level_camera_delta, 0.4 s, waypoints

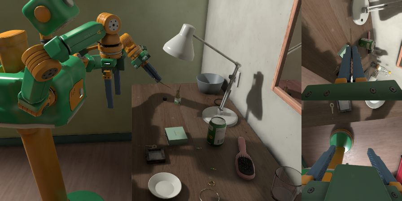R -117 356 669, -1 100 0, -13 0 -99, 80. L 32 438 999, 66 70 -28, 67 -71 -20, 3. Camera 640, 0 48 88, 100 0 0

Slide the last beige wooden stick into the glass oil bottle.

R500500500500500500500 L538489570470461520497
